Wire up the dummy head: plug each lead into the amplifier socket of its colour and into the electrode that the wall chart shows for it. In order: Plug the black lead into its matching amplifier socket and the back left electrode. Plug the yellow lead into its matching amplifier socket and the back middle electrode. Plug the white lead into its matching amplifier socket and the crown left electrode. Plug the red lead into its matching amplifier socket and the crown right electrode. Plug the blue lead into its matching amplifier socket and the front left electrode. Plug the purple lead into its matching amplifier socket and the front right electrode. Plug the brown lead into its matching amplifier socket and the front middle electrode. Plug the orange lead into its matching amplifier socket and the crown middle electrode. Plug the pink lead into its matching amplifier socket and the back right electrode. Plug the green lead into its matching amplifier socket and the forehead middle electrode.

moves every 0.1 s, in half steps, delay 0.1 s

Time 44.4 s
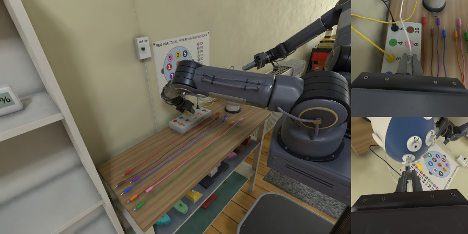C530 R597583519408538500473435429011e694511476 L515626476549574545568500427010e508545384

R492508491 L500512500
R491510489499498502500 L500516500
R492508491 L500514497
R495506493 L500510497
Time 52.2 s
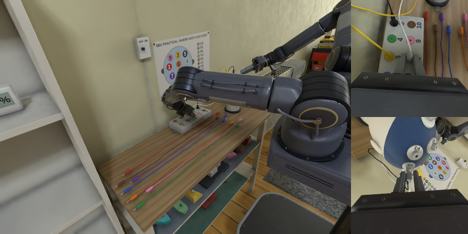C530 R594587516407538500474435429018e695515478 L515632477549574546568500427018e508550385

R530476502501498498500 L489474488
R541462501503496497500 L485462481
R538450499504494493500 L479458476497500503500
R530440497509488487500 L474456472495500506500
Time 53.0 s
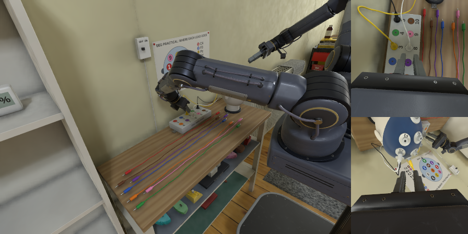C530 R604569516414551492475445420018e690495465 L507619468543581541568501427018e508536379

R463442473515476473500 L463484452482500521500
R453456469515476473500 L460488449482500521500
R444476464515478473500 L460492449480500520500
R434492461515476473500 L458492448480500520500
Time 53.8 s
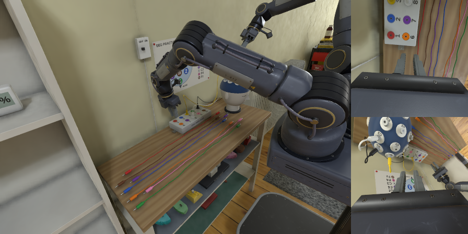C530 R581558502447583483490474404018e670487463 L489614447516598515568501426018e513519378

R419540456515478473500 L458502448482500521500
R418540455515476473500 L461504447482500521500
R416544453517476475500 L459506446480500520500
R419542456517478475500 L458506448480500520500
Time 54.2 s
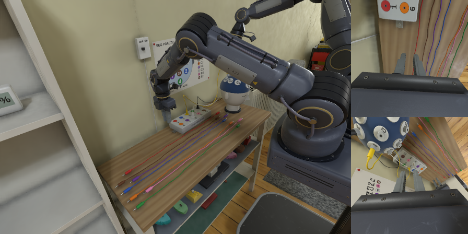C530 R563567492468594485504486401018e650491470 L480615435500600501568500427018e515515378

R419542456515478473500 L459508446482500521500
R421542457515478473500 L461508447482500521500
R425542458517478475500 L460508449482500521500
R429544462517476475500 L461510447480500520500
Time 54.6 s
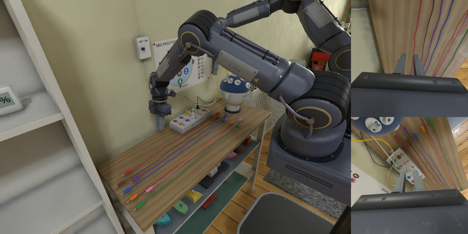C530 R545577483490599493519495402018e625499469 L471617424485598487568500427018e517513381

R443546471517476475500 L461512447480500520500
R459550480517478475500 L461512450482500521500
R479556490517478475500 L464512450482500521500
R499564502514478475500 L463514452482500521500
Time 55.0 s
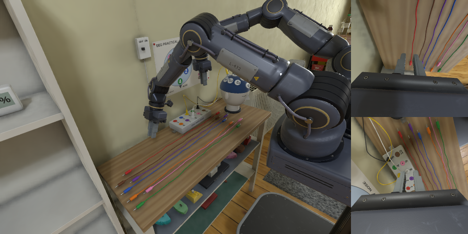C530 R531588477510599505535501406018e601511461 L461620413471592473568500427018e519515384

R519570514515478473500 L463514452480500523500e499528523
R537574524517478475500 L464516453480500523500e499530523
R549576529517476475500 L465518451480500520500e502534528
R553576533514476475500 L467518458481500518500e502540531
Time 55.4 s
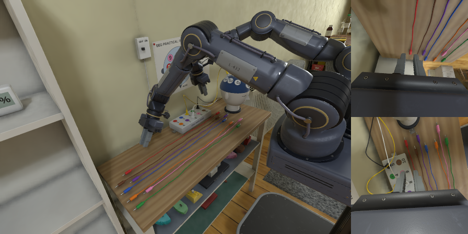C530 R534603479528594520551503414018e592521457 L453624402457581461568500427018e519519389

R556580536514478475500 L470520461483500520500e500544527
R553578536514482478500 L474522466487500515500e497542519
R550574531510484482500 L477526469491500511500
R538564523506488490500e495538512 L481528476495500506500
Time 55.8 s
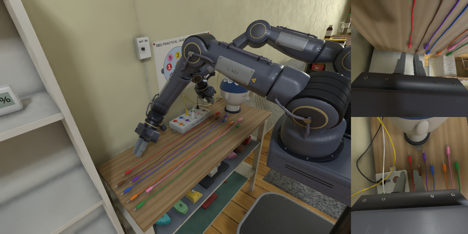C530 R546620487540585535565501424018e588529457 L446629394448570451568500427018e519528394

R528552517505494494500 L490526484
R515534510 L495518490
R507518504 L498510496
hold
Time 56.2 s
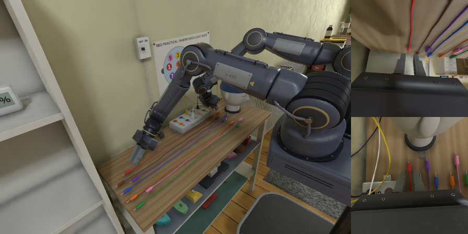C530 R551632491543581540569499427018e587535459 L442635390446567450568500427018e517534395

R503500500
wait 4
R504498501 L504498501
hold
hold
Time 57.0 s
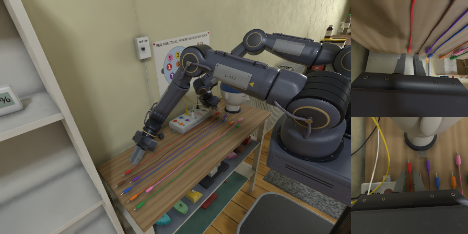C530 R552633491543581540569500427018e587536459 L442635390446567450568500427018e517534395

hold
R507510504 L497502495
R513522509 L491508489500498503500
R514526512 L488512487
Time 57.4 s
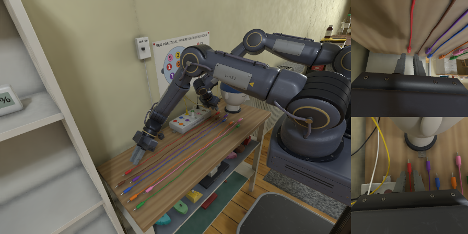C530 R552633491543581540569500427018e588536459 L442635390446567450568500427018e517535395

R514526512500500500500 L489514488
R517528514 L483520483
R519530514 L479526479
R513520509 L485520484
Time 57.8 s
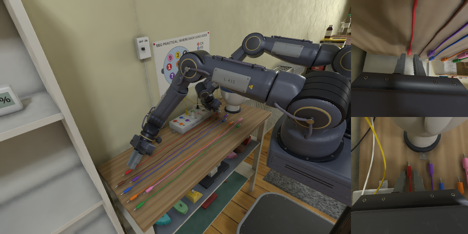C530 R555640494543581540569499427018e588540461 L439639387446567449569500427018e515539393

R509510505 L492508491
L498500496
hold
L503498500
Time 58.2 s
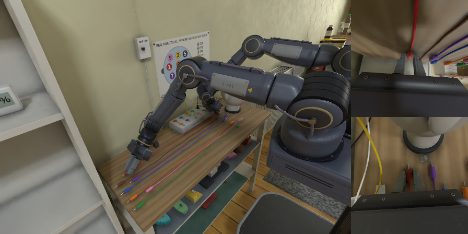C530 R557643496543581540569499427018e588542462 L436642384446567449569500427018e513543392

R502498501500500500482 L503498500500498500482
hold
hold
hold
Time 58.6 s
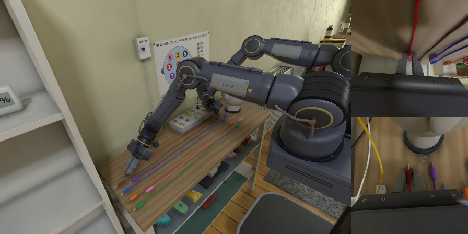C530 R557643496543581540569499427018e588542462 L436643384446567449569500428011e513543392

hold
hold
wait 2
R500492497 L506486502
R497482495 L510474506
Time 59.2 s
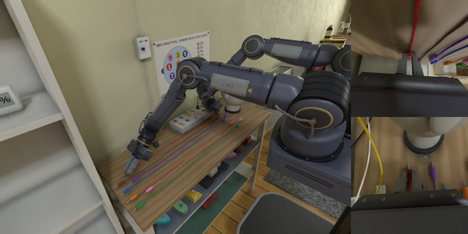C530 R557643496543581540569499427011e588542462 L436643384446567449569500428011e513543392

R494466489499500502500 L514458515507498498500
R488454484497500503500 L520446523514496493500
R479448476495500506500 L528438532520492489500
R471446472493500508500 L533438542526490485500
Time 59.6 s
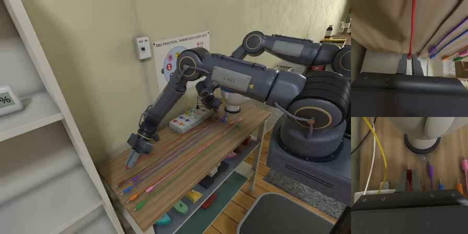C530 R555637494542582539569500427011e589537461 L438635387448570452570503429011e514534391

R465448467492500509500 L533440547530488484500
R459446462489500509500 L533438553533488484500
R458446460488500511500 L535440554533488484500
R455446458489500512500 L538440557533488484500
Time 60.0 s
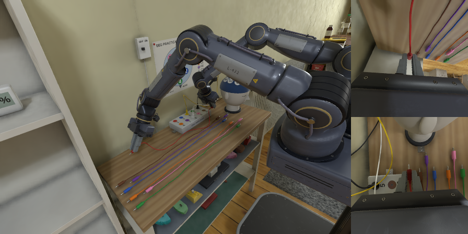C530 R547625487537587534569499427011e589530459 L445622398460585465576509436011e515519383

R457446458489500512500e502482494 L539442558531486482500
R466446463489502512500 L537448558531488482500
R481444473489502512500 L537456564533488484500
R493440478489500512500 L540464567534488482500
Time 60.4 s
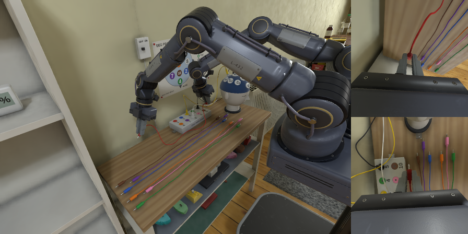C530 R537614478529592527569500427011e590524457 L453610410474595484583513446011e516510375

R512440489488500514500 L543480569533488484500
R527440497485500514500 L543492575533486484500
R540440503484500515500 L544504578533488484500
R547436507483500517500 L544512581534488482500
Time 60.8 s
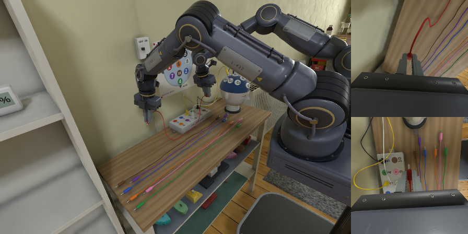C530 R538601475520596519569500427011e599513461 L461605426487599506590514458011e516509371

R550438509483500517500 L545516579533488484500
R552438511483500517500 L545518582534488485500
R552444513483500517500 L546518578534488485500
R551450518483502517500 L548520576533488484500
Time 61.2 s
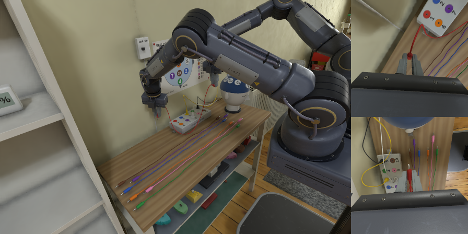C530 R548588477507600506569500427011e618501467 L470608444498595530595512470011e513513371

R547464525483500517500 L547524570533488484500
R546476532484500518500 L550528565533488484500
R545490537487500515500 L546532556532488485500
R541502538489500512500 L544536549527490487500
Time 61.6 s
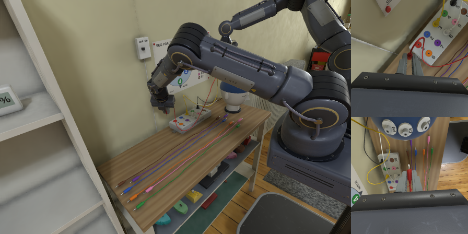C530 R559579483493600494568500427011e636495471 L481614459505585552598505481011e509521370

R534512535492500506500e536516523 L535542536521492492500
R529518528495500503500 L526542522514494493500
R521518518499500502500 L515534510
R515512510 L506522502503500500500
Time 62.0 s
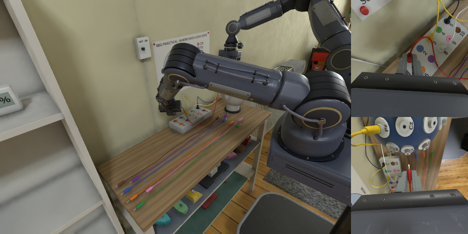C530 R566582490487598487568499427011e644497475 L488623468508575565599500488011e504532369

L503510500
hold
hold
hold
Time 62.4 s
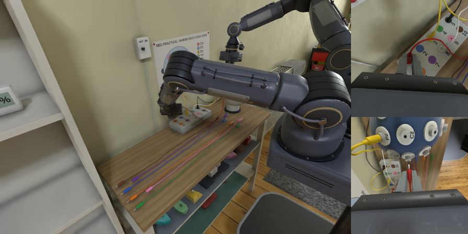C530 R568583492487598488568500427011e645498476 L489626469508575566599500488011e504535370

hold
hold
L500500497
hold
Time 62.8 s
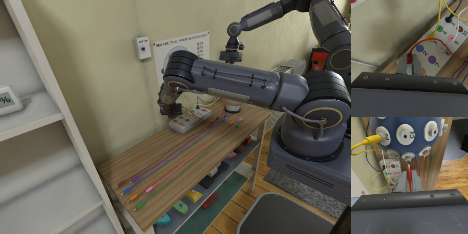C530 R568583492487598488568500427011e645498476 L489626469508575566599500488011e504535370

hold
hold
hold
R504502501 L501502498
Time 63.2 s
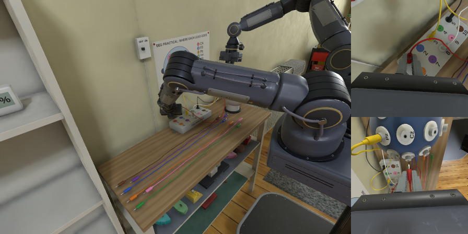C530 R568583492487598488568500427011e645498476 L488626468508575566599500488011e504535370

R506506502 L501506498
R509510505 L500512500
R509512505 L502516501
R509510505 L503514500
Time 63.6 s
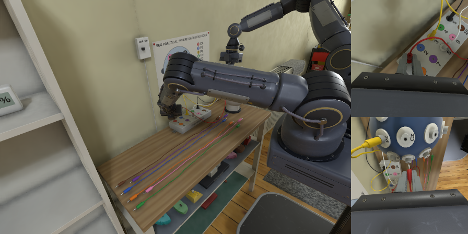C530 R569585493487598488568500427011e646498476 L488628469508575566599500488011e503537370

R507506504 L501508498
R507508504
hold
hold
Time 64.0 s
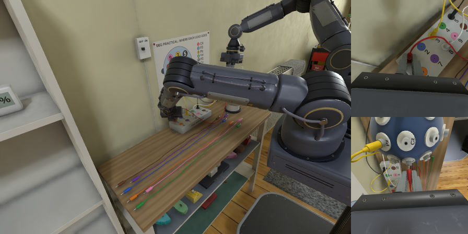C530 R569586494487598488568500427011e646499477 L488630469508574567599500488011e503539370

hold
R506506502 L501506498
R509508505 L501512498
R510510506 L501516496
R512512508 L501516496500500500500
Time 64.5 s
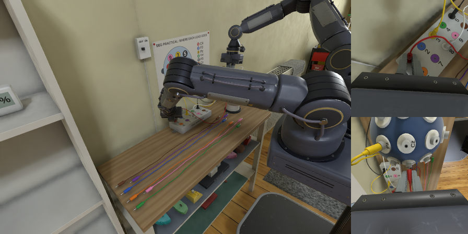C530 R570587494487598488568500427011e646499477 L488630469508574566599500488011e503540370

R513514509501502498500 L501520496
R515516510 L501522496
hold
hold
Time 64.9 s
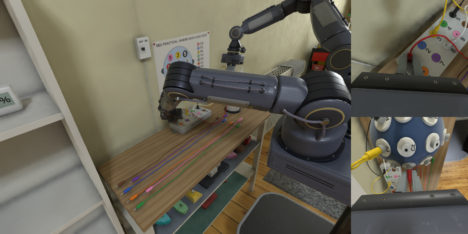C530 R571588495486598487568500427011e647499478 L488632469508573568599500488011e502542369

R506504502 L501506498
R501500498 L501498498
L501496498
R501498498
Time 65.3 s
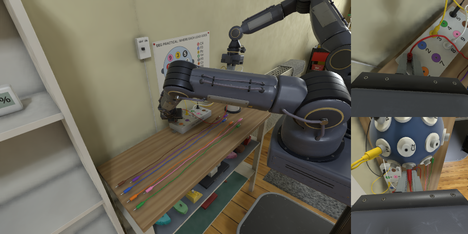C530 R571588495487598488568500427011e647499478 L488632469508574567599500488011e503541370

hold
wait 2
R501498498500500500510 L501496498500500500510
R501498498500500500507 L501496498500500500507
hold
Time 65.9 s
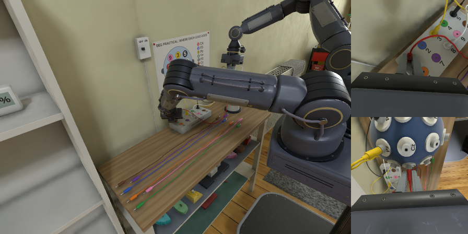C530 R571588495487598488568500426011e647499477 L488632469508574566599500488011e503541370

hold
hold
hold
L501498498
R501490498 L501490493
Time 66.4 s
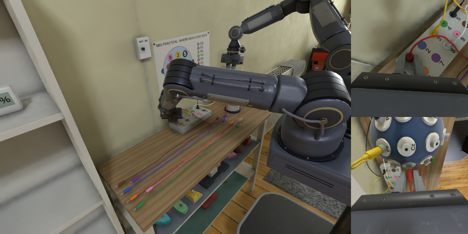C530 R570588495487598488568500427018e646499477 L488632469508574566599500488018e503540370

R501480496 L500476484
R500464494 L497460473499502502500
R498452493503500500500 L493448462496502502500
R495446490505500497500 L488446450488504505500
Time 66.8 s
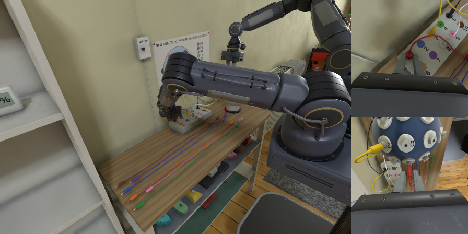C530 R570582494487598488568500427018e647497476 L488625465508575566599501487018e503536367

R493446486507500492500 L483454443481508510500
R489452480509500489500 L477462438475510513500
R484458470513500485500 L473468431468512515500
R479470460516500482500 L468476427467512516500
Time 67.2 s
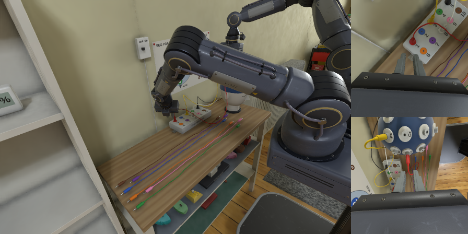C530 R568571491493600494568500427018e645493471 L483616452505585553598506481018e507521364

R474484454516500482500 L464480426467512516500
R473500452517500483500 L464484423467512516500
R473514452517500483500 L465484422467512516500
R475530452516500482500 L468488419467512516500
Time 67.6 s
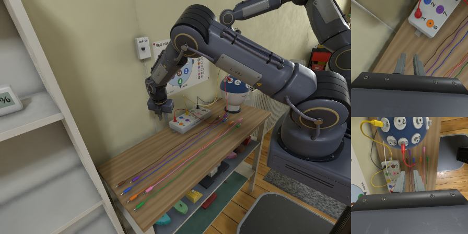C530 R562569481507600507568500427018e635491466 L475612436498595531595512470018e512511365

R476542455516500482500 L470490418467512516500
R477552459517500483500 L473492418467514516500
R481558464517500483500 L474490417467512516500
R485562471516498482500 L477492416467512516500
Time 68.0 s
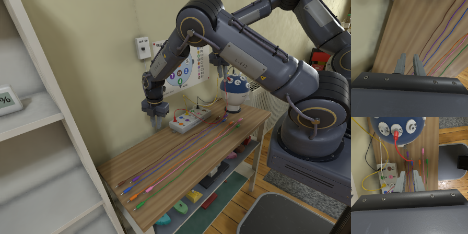C530 R556579472520596519568500426018e620494462 L469610418488599508590514458018e516505366

R488566477516500482500 L477494416469512518500
R495570482517500483500e434548485 L479500418470512516500
R498570487517500483500 L478502422468512515500
R499574492516500482500 L476508424467512516500
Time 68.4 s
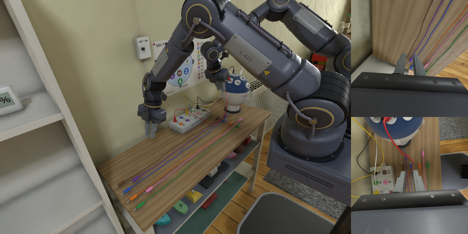C530 R554594467533589531568500427018e605502457 L463610399476596487583514447018e520501367

R500574494516500485500 L475518428467512516500
R501574496516500485500 L473528434469512518500
R503574497517498483500 L475536438469512518500
R504572498516498482500 L473542442467512516500
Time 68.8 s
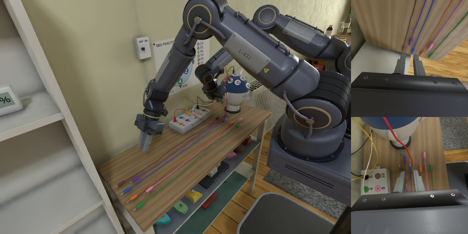C530 R553611466544580541568500427018e592515452 L457615384462587467576510436018e521503373

R504570498514500483500 L472546444467512516500
R504566501513500488500 L474548448471510515500
R506560502511500491500 L477546453475510513500
R507552504505500494500 L479546463482508511500
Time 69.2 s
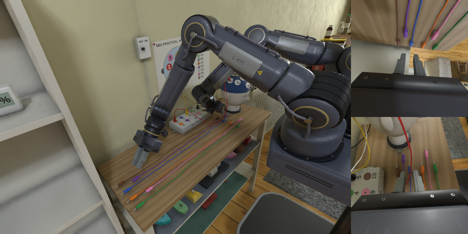C530 R554626466553569549568500427018e582531445 L451625372450573453570502429018e519514385

R509544505503500497500 L482544471491504508500
R507530504 L490532481
R506518502 L498520490499500502500
R506508502 L501510496
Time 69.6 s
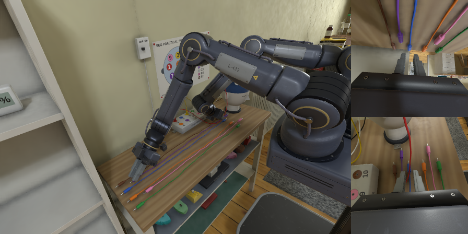C530 R555634467555567550568500427018e579540444 L447634367446567450568500427018e517525391

hold
hold
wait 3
L503496503
hold
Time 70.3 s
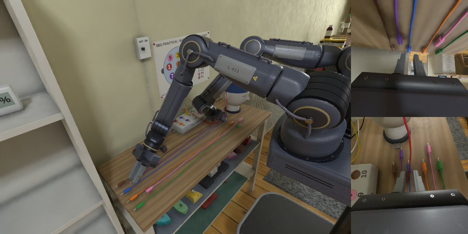C530 R555635467555567550568500427018e579540444 L447635366446567449568500427018e517527391

hold
hold
R513502501 L498502496
R525508498 L495506493
R535512499502502501500e508496518 L491510489
